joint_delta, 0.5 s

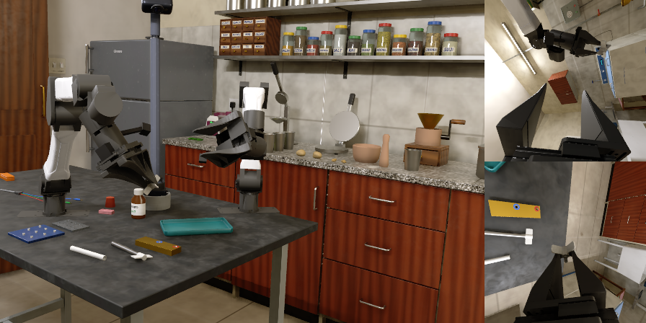R joints 20 37 49 68 64 54, 483 -32 186, 22 54 -81, 40 71 58, 21. L joints 13 -12 149 -64 55 66, 385 93 262, 64 -73 24, 55 22 -81, 64. Camera 1540 -62 412, -96 22 -16, 21 98 4

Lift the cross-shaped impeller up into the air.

R482484500544318636495 L542602439382487604500
